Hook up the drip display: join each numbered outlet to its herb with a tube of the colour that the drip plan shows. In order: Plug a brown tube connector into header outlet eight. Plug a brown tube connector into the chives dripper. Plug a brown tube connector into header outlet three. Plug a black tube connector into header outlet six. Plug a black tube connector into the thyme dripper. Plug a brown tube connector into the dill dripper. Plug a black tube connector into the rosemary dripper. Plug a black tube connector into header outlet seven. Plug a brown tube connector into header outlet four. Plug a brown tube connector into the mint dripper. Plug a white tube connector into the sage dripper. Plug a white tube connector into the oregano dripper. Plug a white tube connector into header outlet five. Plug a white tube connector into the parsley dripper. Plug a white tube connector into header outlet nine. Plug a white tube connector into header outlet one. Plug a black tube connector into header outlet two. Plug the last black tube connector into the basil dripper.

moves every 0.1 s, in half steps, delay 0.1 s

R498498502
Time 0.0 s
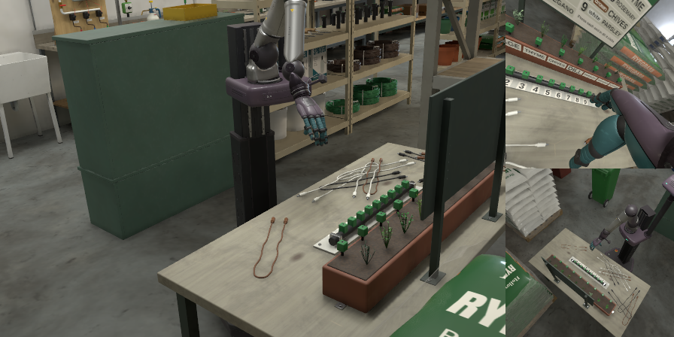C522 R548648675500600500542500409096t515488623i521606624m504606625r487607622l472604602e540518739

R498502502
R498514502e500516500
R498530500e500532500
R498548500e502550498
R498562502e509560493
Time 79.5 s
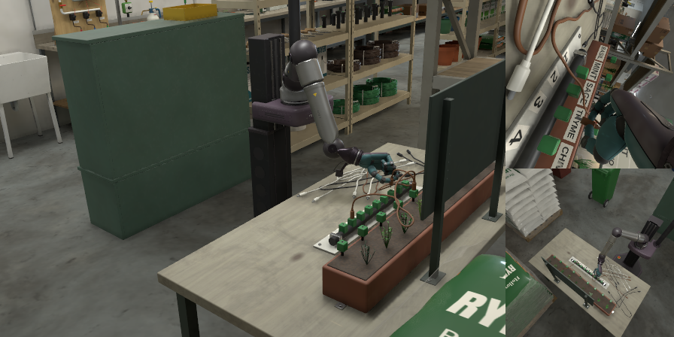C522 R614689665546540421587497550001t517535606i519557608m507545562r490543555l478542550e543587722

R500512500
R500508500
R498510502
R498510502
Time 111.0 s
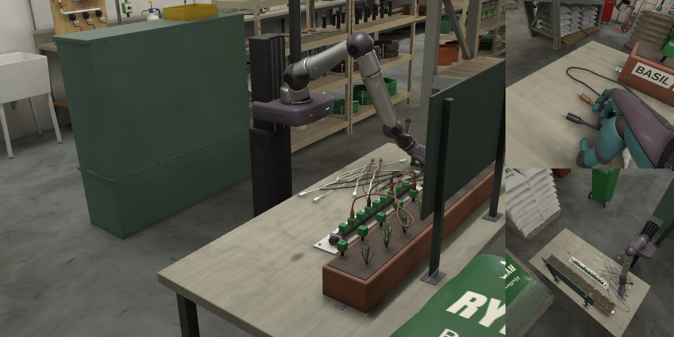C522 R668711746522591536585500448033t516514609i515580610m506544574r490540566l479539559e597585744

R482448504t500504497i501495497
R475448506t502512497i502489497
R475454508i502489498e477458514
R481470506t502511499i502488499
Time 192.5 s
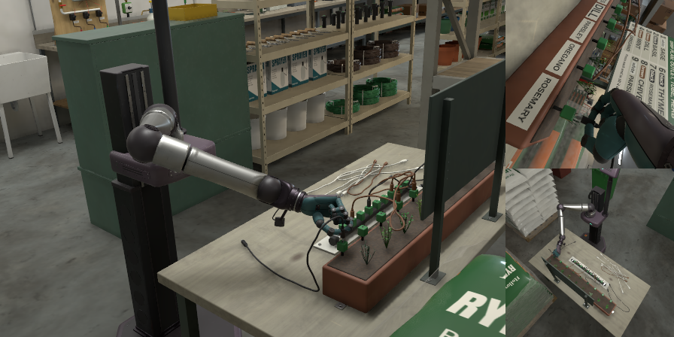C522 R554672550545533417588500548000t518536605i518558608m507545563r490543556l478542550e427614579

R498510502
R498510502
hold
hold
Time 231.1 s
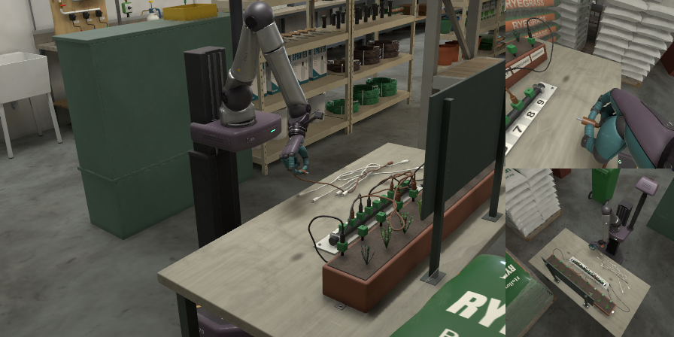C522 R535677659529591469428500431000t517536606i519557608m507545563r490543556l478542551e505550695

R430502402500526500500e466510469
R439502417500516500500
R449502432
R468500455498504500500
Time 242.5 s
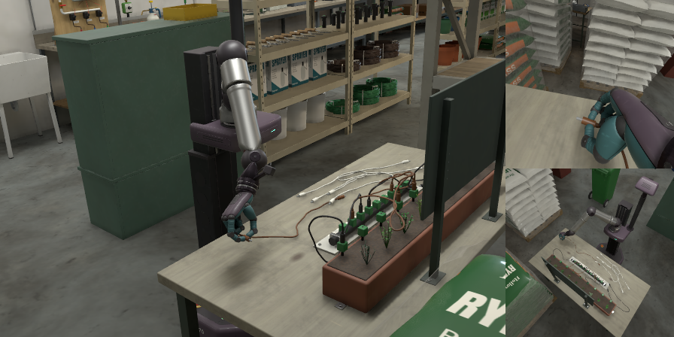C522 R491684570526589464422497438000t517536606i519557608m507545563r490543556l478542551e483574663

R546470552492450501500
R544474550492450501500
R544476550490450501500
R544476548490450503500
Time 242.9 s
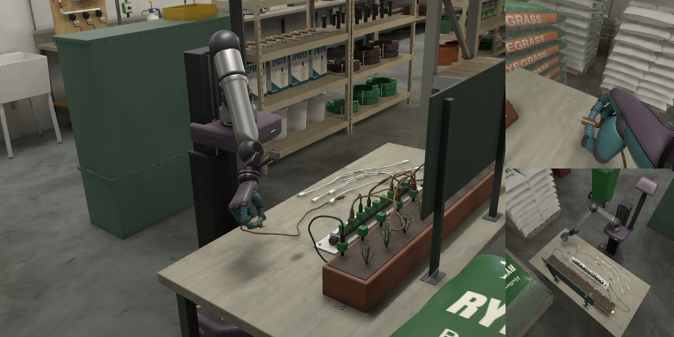C522 R499679578534588468442493419000t517536606i519557608m507545563r490543556l478542551e478567669

R546478548490450505500
R546480548490450505500
R546484548490448505500
R546486548492448505500
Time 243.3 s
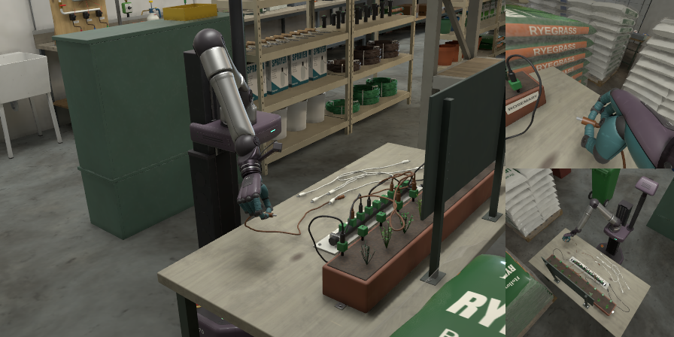C522 R507676586540588474467487407000t517536606i519557608m507545563r490543556l478542551e466566672

R546488548492450505500
R546490550491450507500
R546494550491450509500
R546494550491450511500
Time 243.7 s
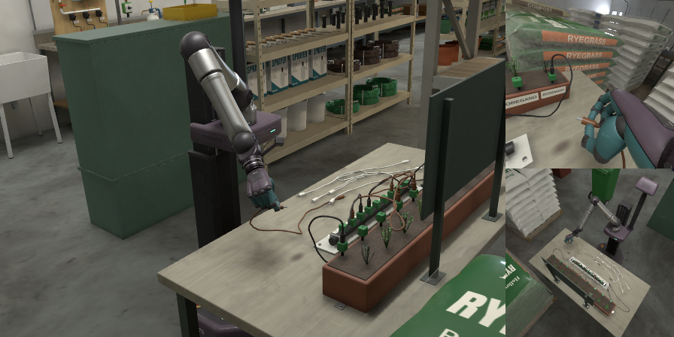C522 R514674594543589481495482402000t517536606i519557608m507545563r490543556l478542551e455568674

R548494550493452513500
R548494550493454517500
R548494550490456521500
R546494548490458525500
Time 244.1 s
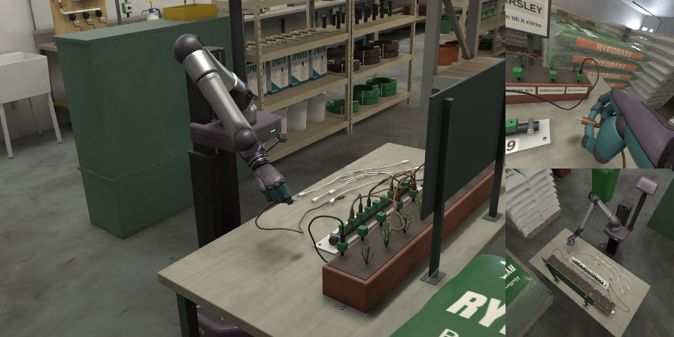C522 R523674603538592489526478406000t517536606i519557608m507545563r490543556l478542551e450569675

R546494548488458527500
R544494546486460529500
R544494546484462529500
R542494546484464529500
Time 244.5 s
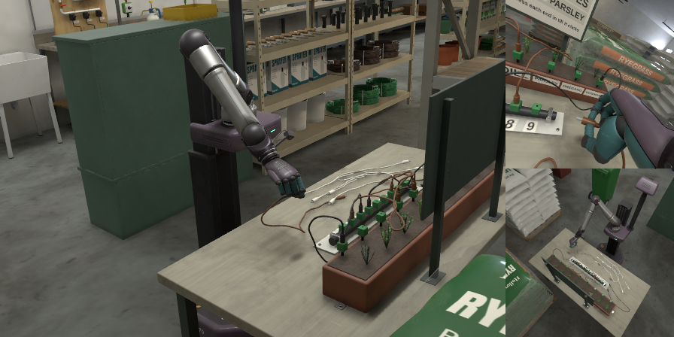C522 R529673609527596490547478415000t517536606i519557608m507545563r490543556l478542551e454566676

R544494546484464529500
R542494546482464529500
R544494546480462528500
R542494546480462528500
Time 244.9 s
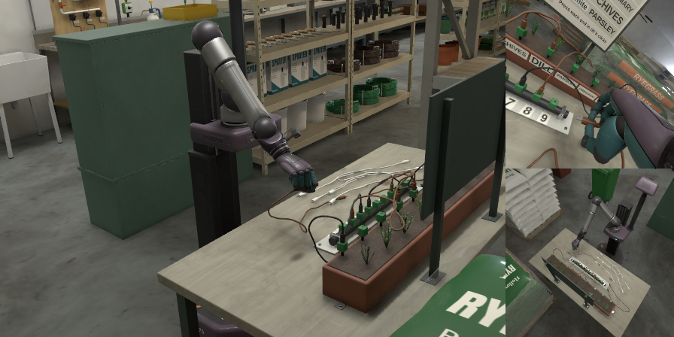C522 R536673616513598484567479429000t517536606i519557608m507545563r490543556l478542551e464561678

R544494548478462526500
R544494548478462524500
R544494548478462524500
R542494546478460522500e547482520
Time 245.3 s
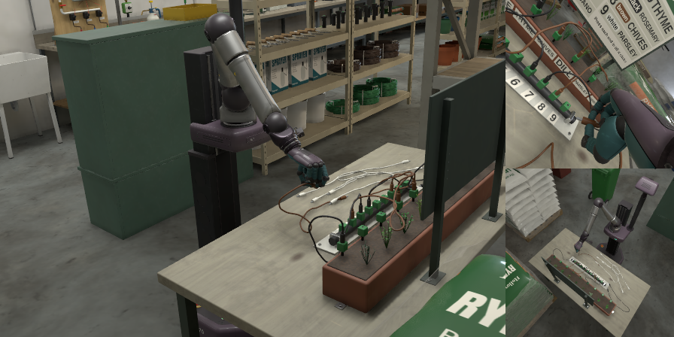C522 R543672623503597474583483447000t517536606i519557608m507545563r490543556l478542551e475556681

R542494548476460522500e543486520
R542496548476460520500e537488517
R544496548476458518500e537490517
R544496548477458516500e535492515
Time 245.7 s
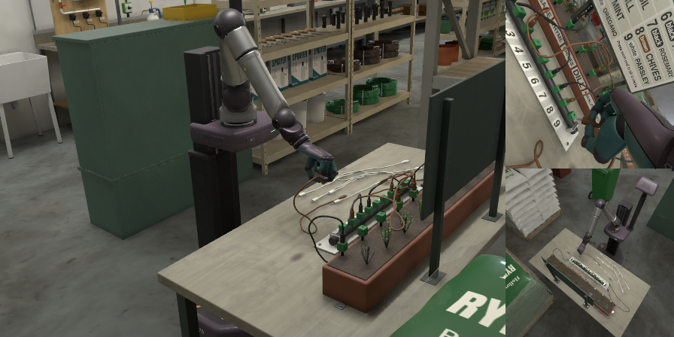C522 R550671630498592462595489469000t517536606i519557608m507545563r490543556l478542551e482553684

R544494548477456514500e531492513
R544494550477456512500e525494510
R544494548477456510500e520498506
R544496548477456508500
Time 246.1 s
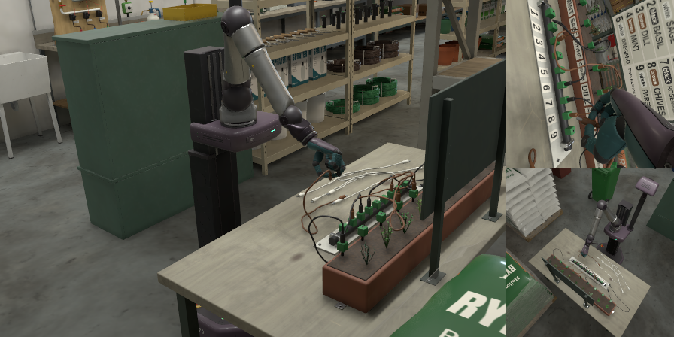C522 R558670637502587450600495494000t517536606i519557608m507545563r490543556l478542551e488552687

R544496548479456506500
R544496550480454504500
R544496550480454502500
R544496550480454500500
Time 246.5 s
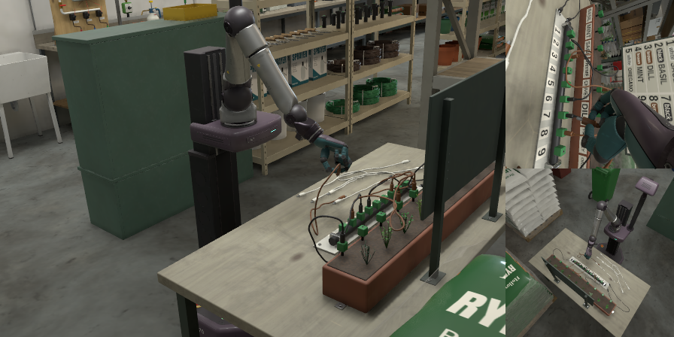C522 R566670644512580442598500520000t517536606i519557608m507545563r490543556l478542551e490552687

R542496550482454499500
R542496550484452497500
R542496548484452495500
R542494548485452491500
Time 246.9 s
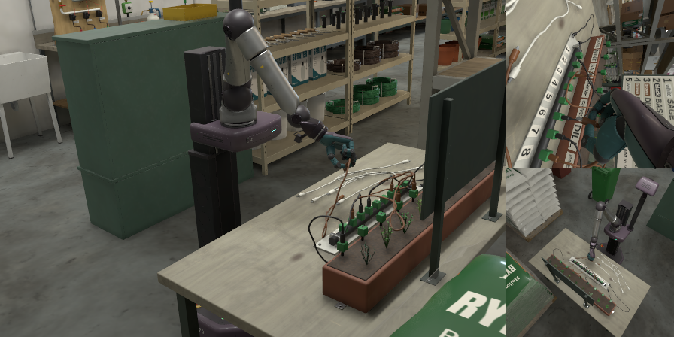C522 R574669652528574439589503545000t517536606i519557608m507545563r490543556l478542551e489554684

R546494548487452489500e472540448
R550496550487452485500e475548444
R556496549487454483500e485554441
R571498538488458475500e501566436
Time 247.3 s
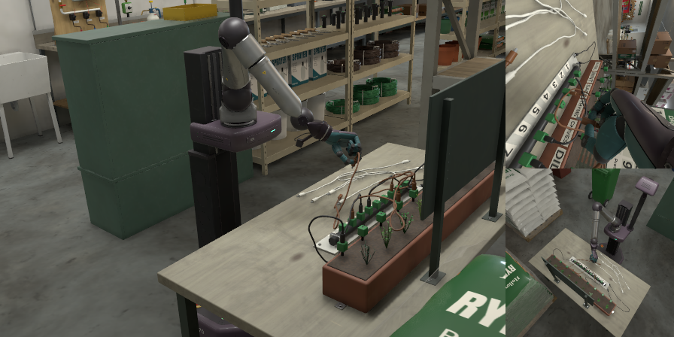C522 R582668660549567444574502567000t517536606i519557608m507545563r490543556l478542551e485559677

R587502521486464471500e518578431
R597516492487474465500
R599532468487482465500
R578554460489492469500
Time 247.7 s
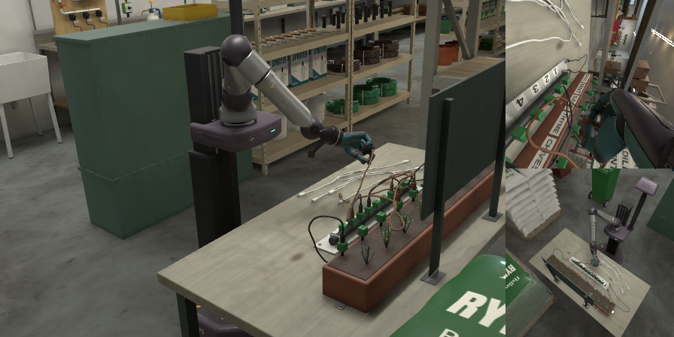C522 R597669662569553450560497580000t517536606i519557608m507545563r490543556l478542551e487571666

R553572468492496477500
R525576484495500486500
R511570493
R502558498e514558479
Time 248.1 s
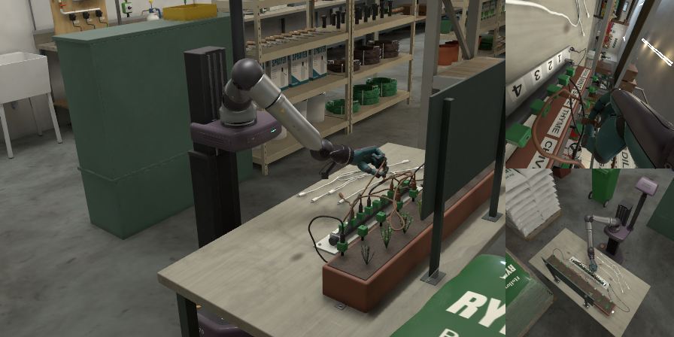C522 R607679657576542450557493582000t517536606i519557608m507545563r490543556l478542551e494588657

R500548500
R498538500
R498530500
R498520502
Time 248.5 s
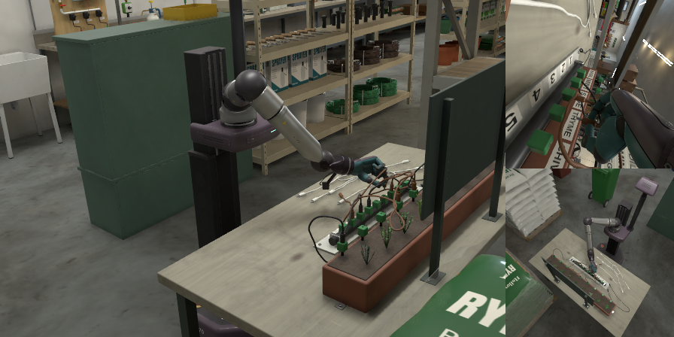C522 R607687656576541450558493581000t517536606i519557608m507545563r490543556l478542551e496596654

hold
hold
hold
hold
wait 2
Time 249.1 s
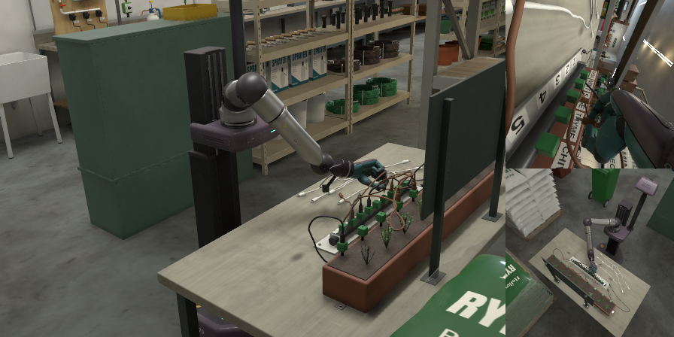C522 R607689656576541450558493581000t517536606i519557608m507545563r490543556l478542551e497598653

R498498500
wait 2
R498506500496502500500
R500512498492504499500
R500514500
R500512500
R500510500
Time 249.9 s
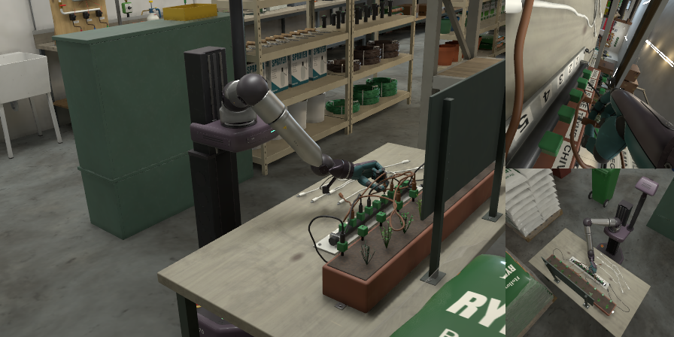C522 R607691656575540448559495581000t517536606i519557608m507545563r490543556l478542551e498599653

R500510500
R500510500
R498510502
hold
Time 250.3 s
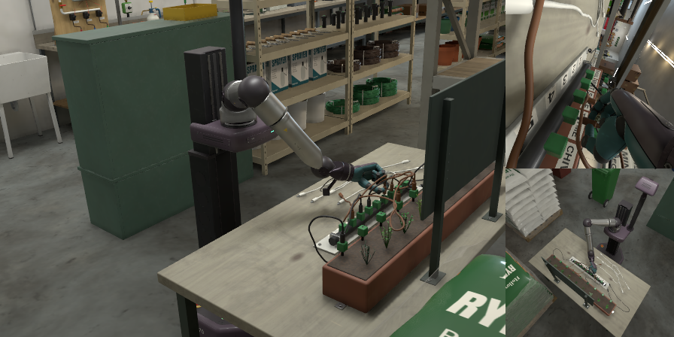C522 R607692656575539447559495581000t517536606i519557608m507545563r490543556l478542551e499601653

hold
Rt504518490i503483490
hold
hold
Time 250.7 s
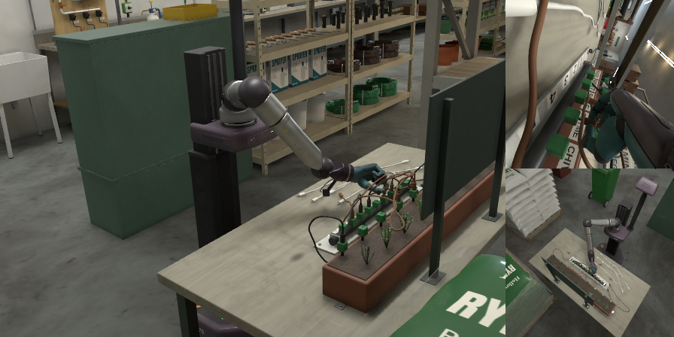C522 R607693656575539447559495581000t517536606i519557608m507545563r490543556l478542551e499601652

R500502498
R500500498500500498500
R500504498
R498512498
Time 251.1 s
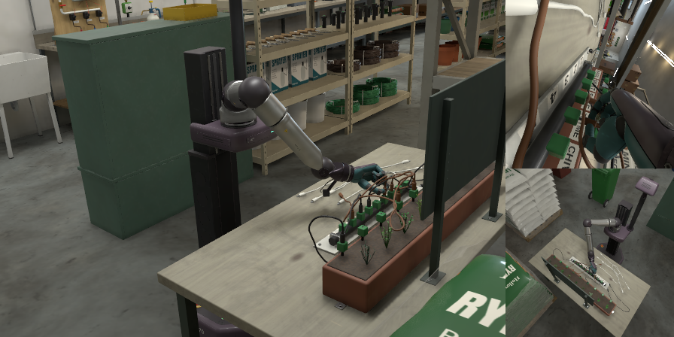C522 R607693656575539447559495581000t517536606i519557608m507545563r490543556l478542551e499602652

R498518500
R496522500502500500500
R496522500
hold
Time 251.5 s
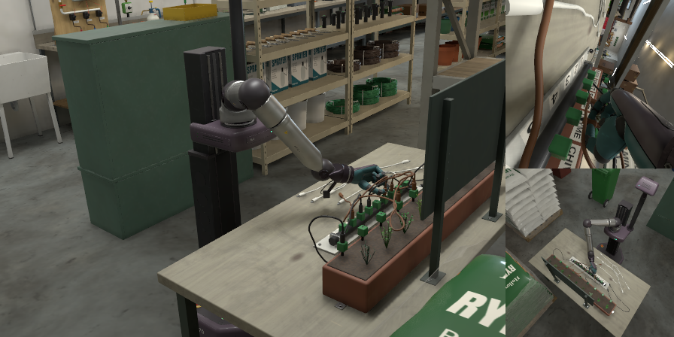C522 R607694656576539448559494581000t516537605i519557608m507545563r490543556l478542551e499603652

R496518498500500500500
R496512500
R494512500
R494512500502500500500
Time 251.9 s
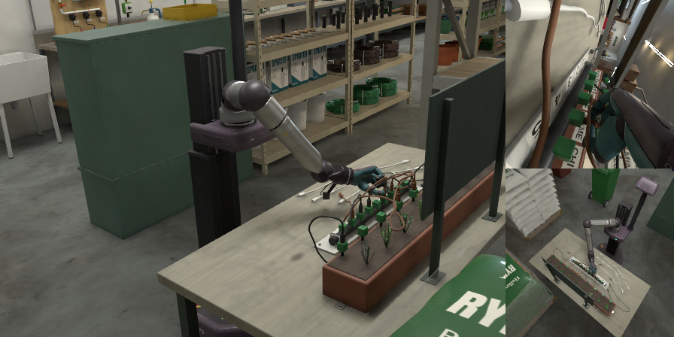C522 R607695656576539448559494581000t516537605i519557608m507545563r490543556l478542551e499604652

hold
hold
Rt506517490i503482489
hold
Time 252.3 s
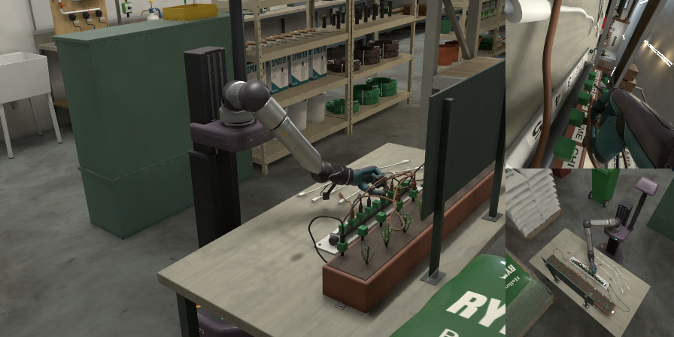C522 R607695656576539448559493581000t516536605i519557608m507545563r490543556l478542551e499604652

hold
R496506500
R496500500t505513493i503486493
R496498500t502505498i501495498
Rt499499500i500501500e492504497
R496500500t499497501i500503500
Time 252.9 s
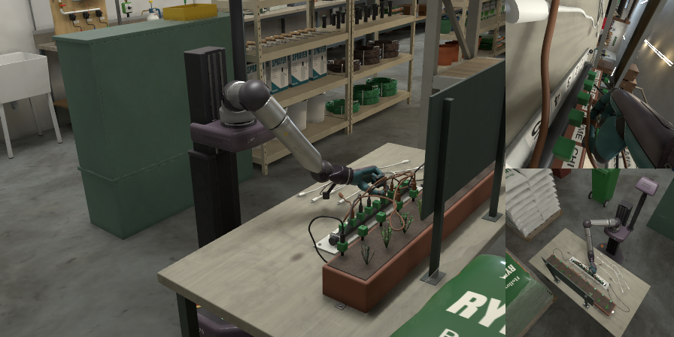C522 R607695656576539448559493581000t516536606i518558608m507545563r490543556l478542551e499604652

Rt499495501i500504499
Rt501494500i500505499m500499505r500500503l501498502
Rt501497500m500499506r500499504l500499503
Rt502499500m500500506r500498507l501498506
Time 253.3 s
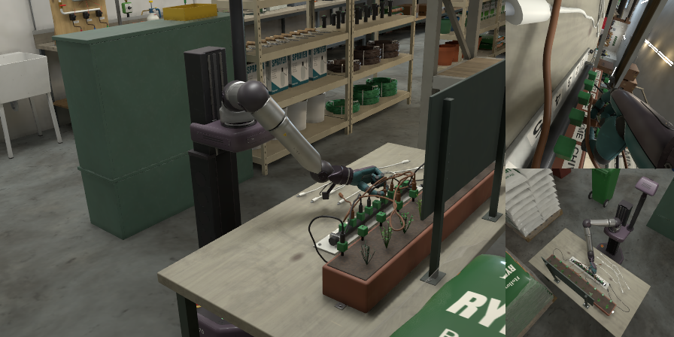C522 R607695656576539448559493581007t516531606i518563608m507545564r490542557l478542551e498604652

R498498504i499500500m500500506r500499504l500499503
R489498507m500499505r500500504l501498503
R479496514r500500502l501499503
R466494523m499500502r500500502
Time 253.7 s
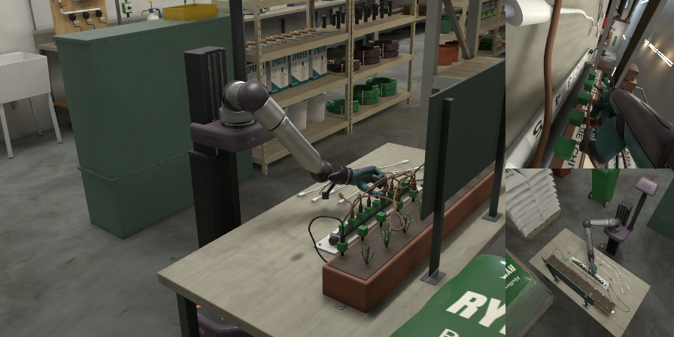C522 R606695656576539448559493581009t517530606i518564608m507544572r490541563l478539556e498604651

R457486531r500500502
R453466534
R453442534r500499501
R459424531l500500501e460430519
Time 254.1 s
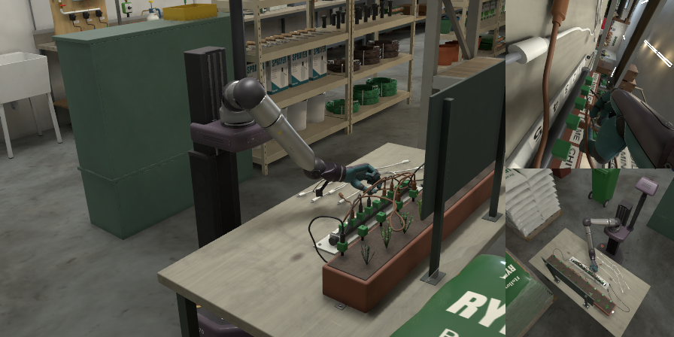C522 R600693660576539448559493581009t517530606i518564608m506544574r490541565l479539559e494601652

R466420523
R479442514
hold
hold
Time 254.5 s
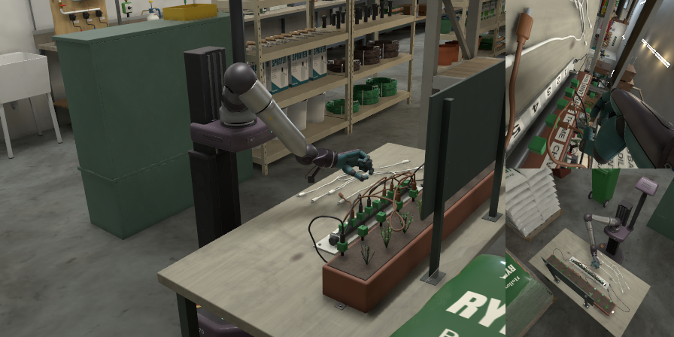C522 R595681664576539448559493581009t517530606i518564608m506544574r490540566l479539560e488590655

R498496502
hold
hold
R485498509505506508500t500501499i500499499l500500499
